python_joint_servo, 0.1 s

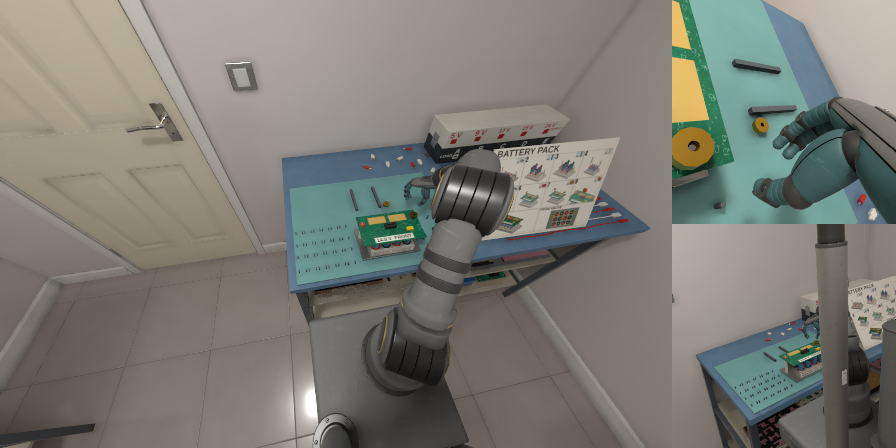R joints 28 30 -15 92 52 59 -102, 482 -208 99, 0 0 -100, 82 57 0, 32, tips 13 17 104, 18 61 105, 3 61 105. Torso joints 487. Base. Camera 13 145 652, 60 -11 -80, -18 -98 0
arm.servo_j([0.485, 0.526, -0.254, 1.604, 0.900, 1.037, -1.782])
arm.gripper.move(0.032)
arm.move_thumb(0.013, 0.017, 0.104)
arm.move_index(0.018, 0.061, 0.105)
arm.move_middle(0.003, 0.061, 0.105)
torso.move(0.487)
base.move(0.000, 0.000, 0.000)

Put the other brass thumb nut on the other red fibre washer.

arm.servo_j([0.541, 0.872, -0.205, 1.145, 0.872, 1.213, -1.830])
arm.move_thumb(0.013, 0.016, 0.105)
